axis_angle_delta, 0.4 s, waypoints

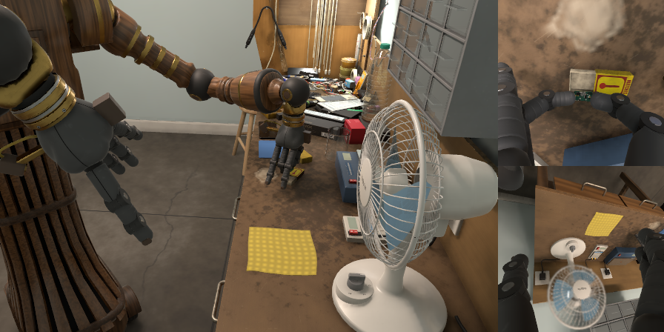R 748 21 315, 3 49 -87, -92 36 17, 126, tips 0 -76 145, 23 74 146, 0 74 146, -23 102 129. L 510 573 40, 0 0 -100, -32 95 0, 16, tips 0 20 129, 23 -86 142, 0 -14 130, -23 -82 143. Camera 1175 -144 596, -67 56 -49, 64 77 1

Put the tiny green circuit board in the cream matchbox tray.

right position: 0.0 0.0 0.0; thumb: 0.0 0.1 0.0; index: 0.0 0.0 0.0; middle: 0.0 0.0 0.0; ring: 0.0 0.0 0.1
left position: 0.0 0.0 -2.1; rotation: 0.94 0.05 0.35 0.1; gripper: 0.1; thumb: 0.0 -0.2 -0.2; index: 0.0 -0.5 -0.4; middle: 0.0 0.4 -0.3
